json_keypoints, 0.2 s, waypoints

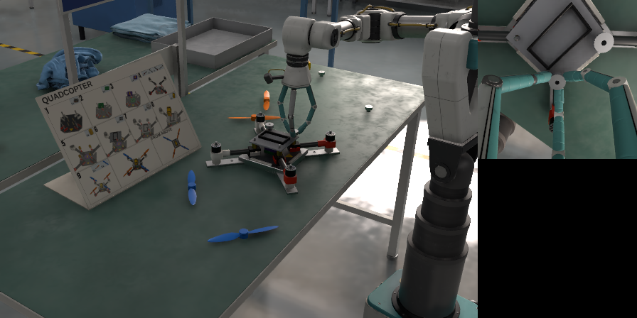R 419 142 85, 0 0 -100, 48 -88 0, 18, tips 0 -16 199, 13 8 199, -12 9 199. Base. Camera -512 1300 817, 62 -62 -49, -71 -71 0
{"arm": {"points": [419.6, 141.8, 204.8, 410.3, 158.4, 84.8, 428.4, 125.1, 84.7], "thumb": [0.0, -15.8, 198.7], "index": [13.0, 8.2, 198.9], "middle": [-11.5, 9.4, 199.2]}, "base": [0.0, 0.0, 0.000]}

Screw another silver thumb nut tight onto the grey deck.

{"arm": {"points": [418.2, 142.3, 205.8, 413.0, 151.8, 85.7, 424.4, 131.9, 85.9], "thumb": [0.0, -9.8, 196.7], "index": [4.5, 3.7, 195.4], "middle": [-3.5, 2.9, 195.7]}, "base": [0.0, 0.1, 0.000]}
